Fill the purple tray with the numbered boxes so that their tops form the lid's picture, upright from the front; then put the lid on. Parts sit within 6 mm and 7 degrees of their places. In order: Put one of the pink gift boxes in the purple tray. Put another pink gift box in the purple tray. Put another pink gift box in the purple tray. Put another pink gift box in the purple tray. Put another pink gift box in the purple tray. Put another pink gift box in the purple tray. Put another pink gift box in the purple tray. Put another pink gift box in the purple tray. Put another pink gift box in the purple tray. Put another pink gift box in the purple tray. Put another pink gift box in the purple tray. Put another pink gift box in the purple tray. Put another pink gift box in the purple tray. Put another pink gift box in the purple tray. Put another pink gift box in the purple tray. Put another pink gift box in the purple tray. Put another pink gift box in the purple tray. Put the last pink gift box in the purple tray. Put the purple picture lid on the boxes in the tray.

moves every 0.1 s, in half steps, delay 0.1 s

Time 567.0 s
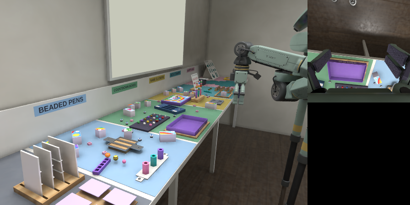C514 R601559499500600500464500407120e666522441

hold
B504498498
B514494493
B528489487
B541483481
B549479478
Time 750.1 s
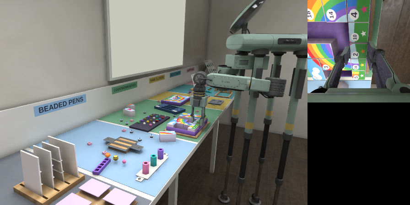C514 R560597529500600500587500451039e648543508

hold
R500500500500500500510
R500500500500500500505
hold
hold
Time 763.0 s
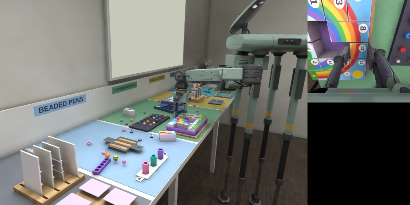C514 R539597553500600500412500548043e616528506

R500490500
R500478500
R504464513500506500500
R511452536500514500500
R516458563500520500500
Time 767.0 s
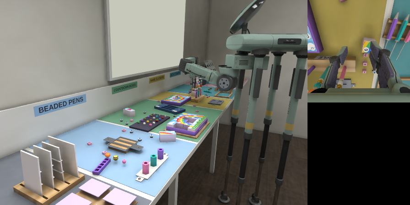C514 R592587742501600499550500587054e560530658

R514506514502508500500
R505504505
hold
hold
hold
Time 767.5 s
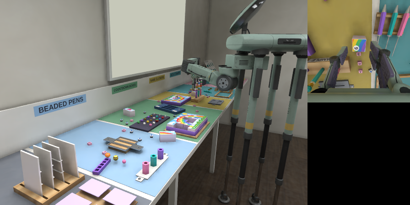C514 R597589746500600500556500583054e564532662

R500512500500504500500
R500526500500506500500
R500534500500504500500
R500534500
R502526500
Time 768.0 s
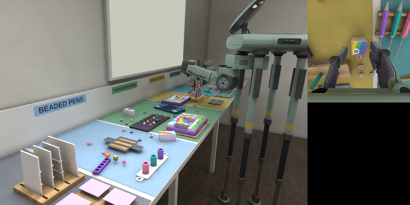C514 R597594746500600500558500581054e564534662

R500516498
R500508500
hold
hold
R500498500500500500482
hold
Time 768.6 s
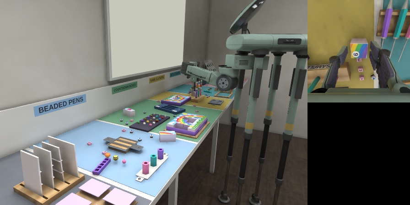C514 R597598746500600500558500581054e563536662

hold
hold
hold
hold
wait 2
R500486500
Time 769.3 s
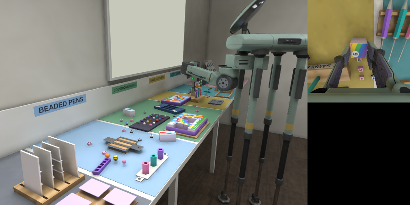C514 R597597746500600500558500581039e563536662

R500468498
R497444493500502500500
R490428484500506500500
R476426462500512500500
R461442437500520500500
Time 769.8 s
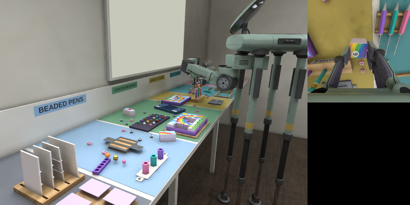C514 R596586744500600500560500580039e563530660

R450466419500522500500
R447490411498520500500
R446500406498520500500
R447502402498522500500
R449502401498522500500
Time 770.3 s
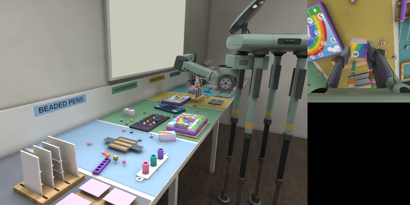C514 R583578723500600501574499567039e547525640

R452502403498520500500
R453502401498520500500
R455502400498522500500
R457502398498522500500
R459500398498520500500
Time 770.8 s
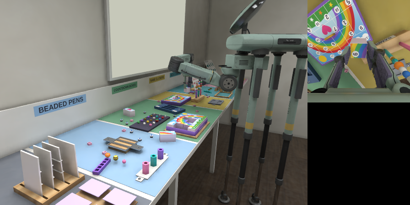C514 R570578696500600501586500551039e535525613

R461500399498520500500
R462502395498520500500
R466502395498522498500e499528392
R468500398498522498500e505534391
R468502396498520500500e515526389
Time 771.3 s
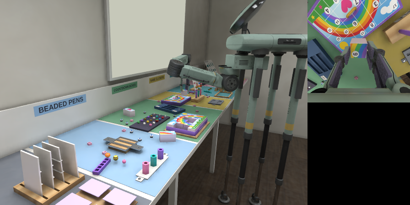C514 R560578668500600501594500534039e533529583

R470502394498520500500e534494384
R474500393498520500500e543496379
R476500393498520500500e553498383
R478502393498522500500e562500388
R478500393498522500500e570506392
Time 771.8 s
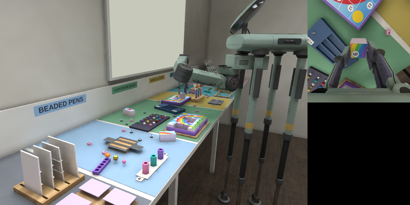C514 R553578640500600501599500515039e542532551

R482500394498520500500e581500399
R485500392498520500500e590502403
R487500393498520500500e601496411
R487500391498520500500e612490416
R491498393500520500500e614494431
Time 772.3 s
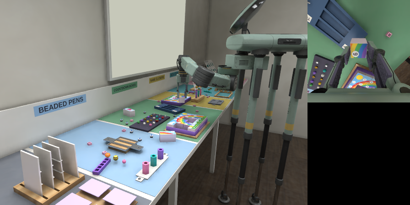C514 R549578610500600500600500495039e566533523

R492500394498522500500e615496439
R494500394498522500500e611502451
R495500392498520500500e609500463
R497500390498520500500e608500472
R499500391498520500500e606496480
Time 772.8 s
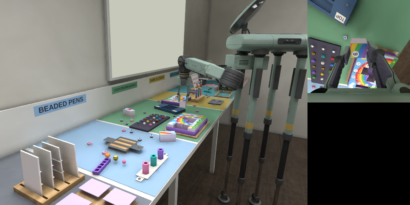C514 R547578581500600501597500476039e598533507

R502500395500522500500e597498489
R504500395500522500500e590494496
R504506410498522500500e573488501
R503514428498520500500e548502502
R502520460498512500500
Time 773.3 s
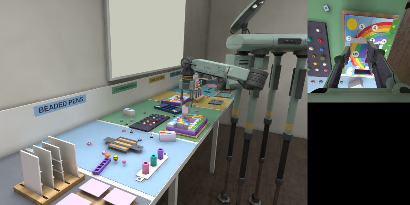C514 R548579552500600501590500457039e624532505

R500522488
R498514500
hold
hold
hold
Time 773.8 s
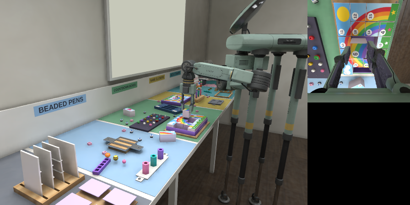C514 R548583547500600500588500452039e627535504

R500506500
R502514500
R502518502
R500522502
R500528500
R498532500
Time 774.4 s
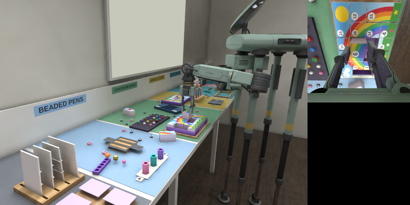C514 R548587547501600500588500452039e627537504

R498526502
R496518501
R498514502
R498510500
R500504500
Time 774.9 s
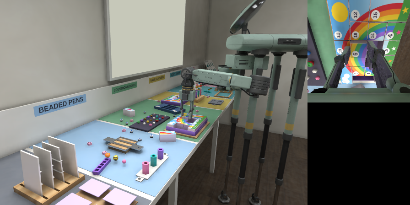C514 R548593547501600500588499452039e626540504

hold
hold
hold
R500500500500500500505
hold
hold
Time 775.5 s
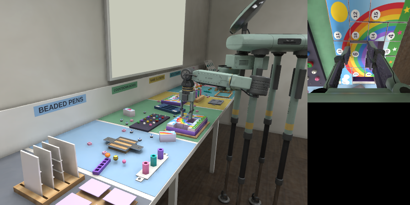C514 R548594547500600500588500452040e626540504

hold
R500492500
R500478500
R489468504500494502500
R474468512500484500500
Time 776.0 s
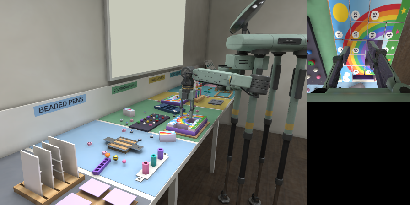C514 R547591548500600500588500453044e626539504

R454478523500474500500
R438490533500466500500
R423498538500462500510
R412500543500462500500
R408502546500462502500
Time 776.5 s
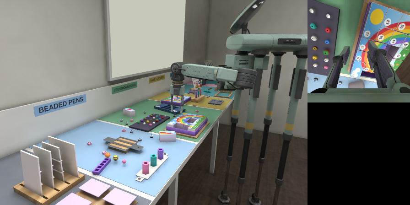C514 R532587555501600500598499479045e609532505

R405500548500462502500
R406500546500462502500
R405500548500462502500
R405500548500462502500
R406500546500462502500
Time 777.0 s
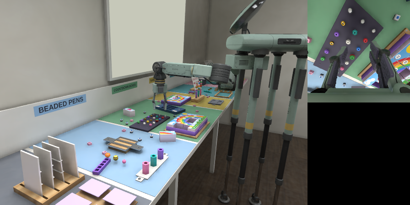C514 R506587568501600500599499515054e581528515

R406500546500462502500
R406500546500462502500
R406500546500462502500
R406502546500462502500
R408502544499462504500
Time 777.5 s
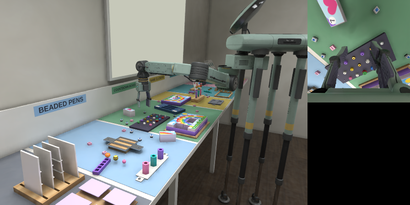C514 R480587581501600500587499549054e558527531

R412502543499462504500
R423504537500464502500
R439510529500468502500
R459512518500476502500
R476508510500484502500
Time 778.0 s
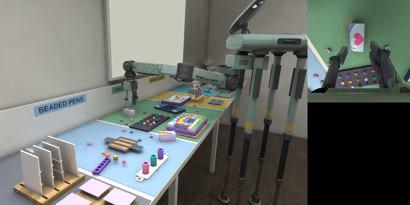C514 R460588591501600500567499575054e542530552

R487506504500492502500
hold
hold
hold
R498512502500508500500
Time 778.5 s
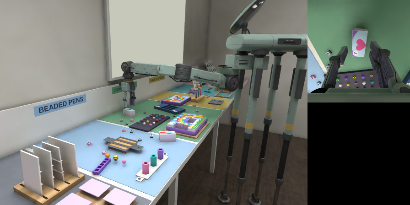C514 R457589592500600500563500578054e540531555

R498526502500516500500
R498534502500512500500
R500534500
R500526500
R500516500
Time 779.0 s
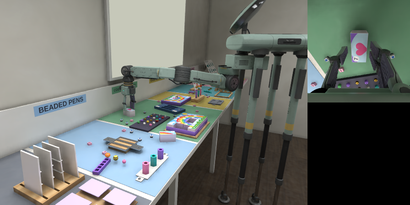C514 R457596592500600500568500573054e539535555

hold
hold
R500500500500500500482
hold
hold
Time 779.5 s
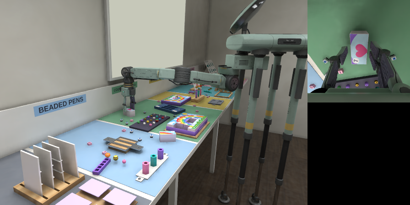C514 R457597592500600500568500573052e539536555

hold
hold
hold
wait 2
R500486500
R502468498
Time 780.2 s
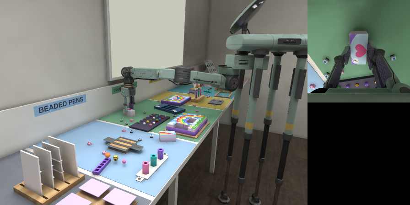C514 R457597592500600500568500573039e539536555

R507444495500504500500
R518426491500510500500
R538426480500520500500
R560440465500530500500
R578466454500536498500
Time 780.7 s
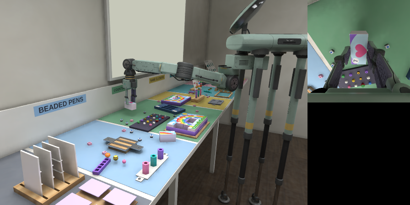C514 R461583590499600500574501567039e543528551

R589490449500536498500
R593500448500534498500
R596500446500534498500
R598500445501536496500
R598502445501534496500
